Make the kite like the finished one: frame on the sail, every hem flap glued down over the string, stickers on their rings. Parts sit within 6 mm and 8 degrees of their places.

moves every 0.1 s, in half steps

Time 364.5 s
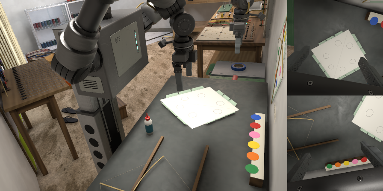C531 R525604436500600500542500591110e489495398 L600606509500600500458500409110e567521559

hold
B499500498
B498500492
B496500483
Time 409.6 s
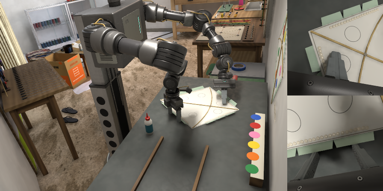C531 R516679485500600500542500409074e513577434 L584679503486582444403500524000e575588592

R528488511
R530496513
R530506513
R524512511
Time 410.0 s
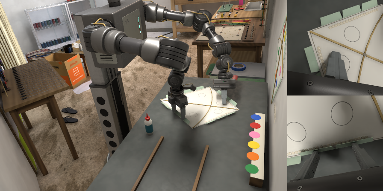C531 R522679488499600500542500409074e515575437 L584679503486582444403500524000e575588592

R516518507
R506520504 L498502500500500500510
R500514500 L500484504502506498506
L502466512506514494514
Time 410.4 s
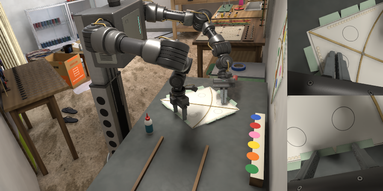C531 R523681489500600500542500409073e516577439 L584677504486582445404501527007e575587592

L515468528516532485500
L520486545527552477525
L524498553531566471500
L528500559535572469515e484452440
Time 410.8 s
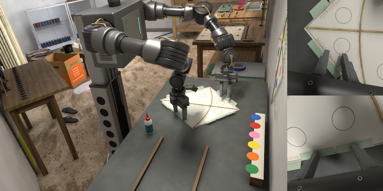C531 R523681489500600500542500409073e516577439 L588675513484593466421509561034e575576585

L530502563535572469500e484476450
L532500561535572469509e484490454
L528504555531564473500e487498464
L523510543527554477500e485504470
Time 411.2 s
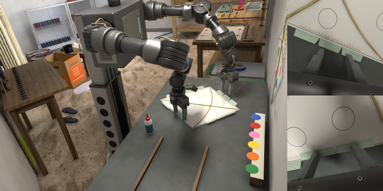C531 R523681489500600500542500409073e516577439 L594675525495600494459504591049e572572577

L515526528517534483500e491522480
L504538512510516492500e490534488
L496528502e494528496
L488510496e498510500
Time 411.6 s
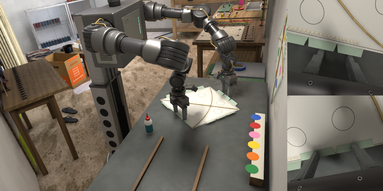C531 R523681489499600500542500409073e516577439 L594680527500600500470500595049e571578574

L482492493500500500500e502492504
L476488491
L470492489
L470498489
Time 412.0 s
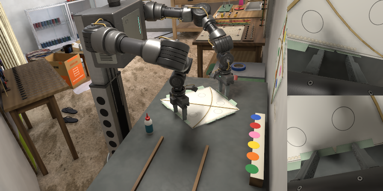C531 R523681489500600500542500409073e516577439 L589678526500600500470500596049e571576575

L472506489
L476514491
L484520495
L494520498
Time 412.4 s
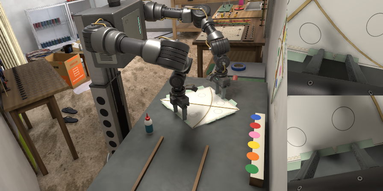C531 R523681489500600500542500409073e516577439 L585680524500600500470500595049e571577574

hold
hold
R502484498500504500500 L502510500
R510460494500512500496
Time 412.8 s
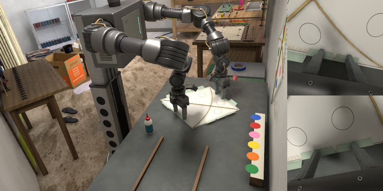C531 R524678489500600500541500409074e516576439 L585681524500600500470500595049e571578574

R537460481500536500500
R563480468500562500493e491478484
R581498459500582500500e494492490
R589502455500590500495e496498494
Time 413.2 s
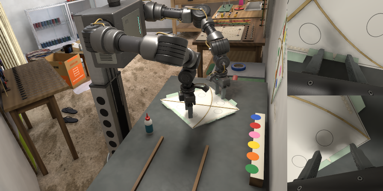C531 R536674482500600500496500400059e515572436 L585681524500600500470500595049e571578574

R591500455500594500500
R591500455500594500495
R591502455500592500500
R591504455500592500496
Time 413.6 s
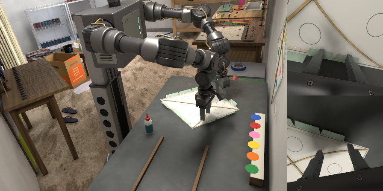C531 R555674473499600501435500424050e515574437 L585681524500600500470500595049e571578574

R583504459500584498500
R571508466498572498500
R545524476498546500500
R522538491500522500500
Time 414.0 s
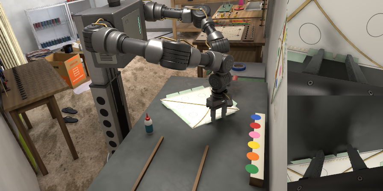C531 R567678467499600500409500459050e519579443 L585681524500600500470500595049e571578574

R504532504
R498512512
R495494518
R493488522500500500500
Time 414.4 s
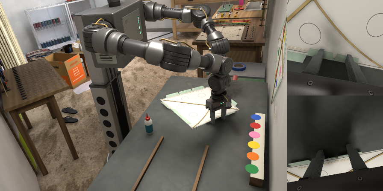C531 R566679469500600500408500460050e519581444 L585681524500600500470500595049e571578574

R489492528
R487498530
R489506528500500500500
R491514526
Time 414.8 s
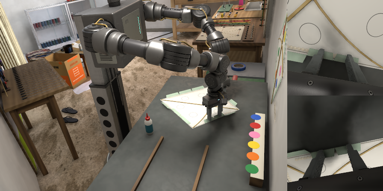C531 R564678474500600500408500461050e519581445 L585681524500600500470500595049e571578574

R495520516
R500520504 L502506500
R502514498 L498482502500504500500
L492458506500512500505
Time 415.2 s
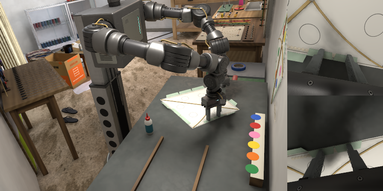C531 R563681476500600500408500461050e519583446 L584678525501600500472500596049e571577574

L475460523500536500500
L451482544500562502511
L434498558500580502500e519462541
L428500562500590502505e515468542
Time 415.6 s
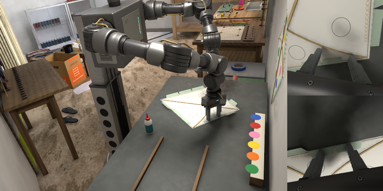C531 R563681476500600500408500461050e519583446 L574674534501600500517500599065e575568582

L424502565500594502500e516486546
L424502565500594502505e514498546
L426502564502592500500e511502536
Re504498504 L428502564502592500504e509510534
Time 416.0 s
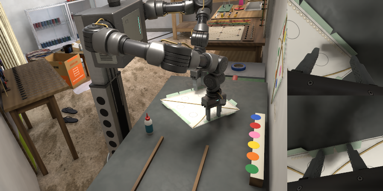C531 R563681476500600500408500461050e519583446 L558674548501600500574499567074e577566591

L432504558500586502500
L442508550500574502500
L461526531500548500500
L484540513502522500500e500544506
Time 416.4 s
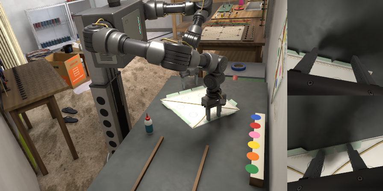C531 R563681476500600500408500461050e520582446 L547677557501600499596499528074e578569595

L498532496e498544504
L504512486500502502500e498524502
L507494480e498498492
L509486476500500500500e498490486
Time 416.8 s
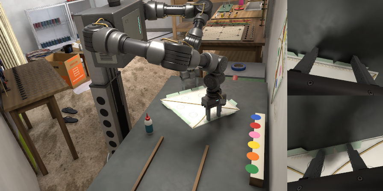C531 R563681476500600500408500461050e520582446 L548679554500600500597500526074e578575595

L509490472
L511498466
L511506466
L509512472
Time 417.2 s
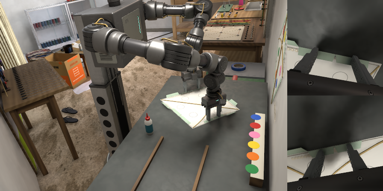C531 R563681476500600500408500461050e520582446 L550679548500600500596500526074e577574591

L505518482
L504520492
L502514500
hold
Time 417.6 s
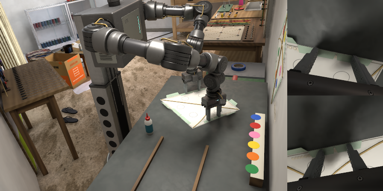C531 R563681476500600500408500461050e520582446 L550681546500600500596500526074e576576589

hold
R504484500500498500500
R512462504500492500514
R549460516498472496500
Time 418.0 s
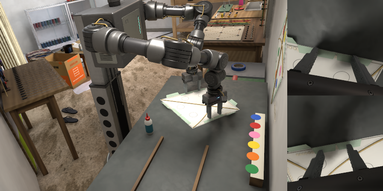C531 R564677476501600500409500459050e520579446 L550681546500600500596500526074e576576589

R583480531494452494531
R611494542490436492500
R620500544490430490526
R615502542490432490500
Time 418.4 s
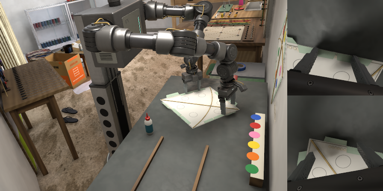C531 R586675485507600495437501422095e529577466 L550681546500600500596500526074e576576589

R603508537492440490500
R569522528494460492500e506546614
R533538515496480494500e496548566
R502534506e494528514
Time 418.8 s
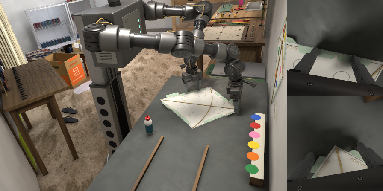C531 R598678490512599494458500409095e531585490 L550681546500600500596500526074e576576589

R486514504e499502476
R476494511e502482450
R469490517502500502500e500474442
R461494519
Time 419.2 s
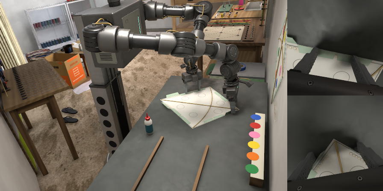C531 R594678492513599494458500409095e531583482 L550681546500600500597500526074e576576589

R463498517
R468504515
R476512511
R486518506
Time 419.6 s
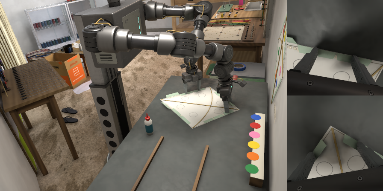C531 R587679495513599494458500409095e530581475 L550681546500600500597500526074e576576589

R496520502 L502506500
R500514500 L500484500500498500500
L492462496500494500505
L458462487500476500500
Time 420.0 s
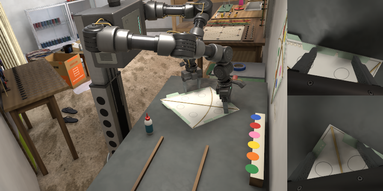C531 R587680495512599494458500409094e530582475 L549676546500600500596500530079e576573589

L417478479500456500507
L391494472500444500500e471516419
L383500466500438500506
L381502466500436500500
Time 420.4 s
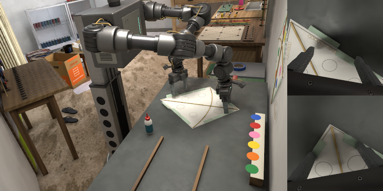C531 R587680495512599494458500409094e530582475 L526674540500600500577500564091e571575574

L379504468500436500505
L385504470500438500500
L397508471500444502500
L435524480500464502500
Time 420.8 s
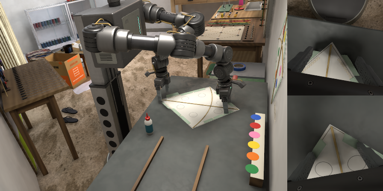C531 R587680495513599494458500409094e530582475 L504675534500600499545500589096e558582555

L476538491500484500500
L508530496
L522510491500498500500
L530494487
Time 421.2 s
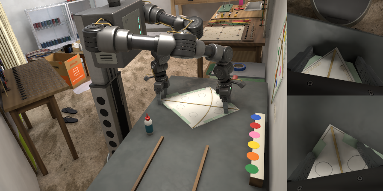C531 R587680495512599494458500409094e530582475 L505680533500600500542500591096e556587553

L535488483
L543490481
L549498478
L547506480e517486517
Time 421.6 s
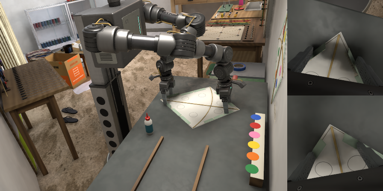C531 R587680495513599494458500409094e530582475 L513678529500600500542500591096e559584557

L541512483
L526518489
L510520496
hold
